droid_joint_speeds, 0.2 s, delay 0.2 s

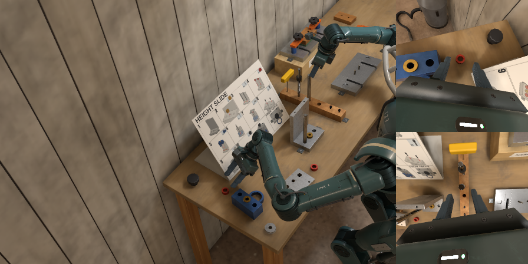R joints 84 42 -64 103 -104 99 45, 517 -181 211, 33 6 -94, 19 -98 0, 42. L joints 66 48 -73 95 -148 100 100, 554 372 65, 34 59 -73, 86 -51 0, 52. Torso joints 333. Base. Camera -235 1193 1531, 52 -46 -72, -77 -62 -15

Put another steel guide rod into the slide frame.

[-0.19, -0.01, -0.10, -0.05, -0.18, -0.21, -0.05, 0.62, 0.00, 0.00, 0.00, 0.00, 0.00, 0.00, 0.00, 0.52, 0.000, 0.000, 0.000, 0.00]
